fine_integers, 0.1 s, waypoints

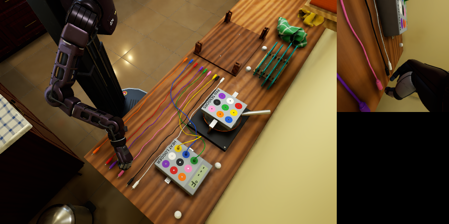R 235 -605 51, -33 -55 -77, 86 -50 -1, 9, tips 13 24 104, 13 54 105, 5 37 62, -8 34 56, -18 33 50. Base. Camera 476 -764 942, -7 46 -89, 99 12 -2
23519,-60511,5127,23193,13336,-8457,892,1269,2400,10413,1313,5428,10500,525,3677,6228,-832,3379,5584,-1814,3321,4967,0,0,0

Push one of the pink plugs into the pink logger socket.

23026,-61303,4675,23310,13252,-8363,926,1280,2367,10422,1314,5477,10519,514,3659,6291,-833,3383,5599,-1833,3326,4904,-1,-3,-4
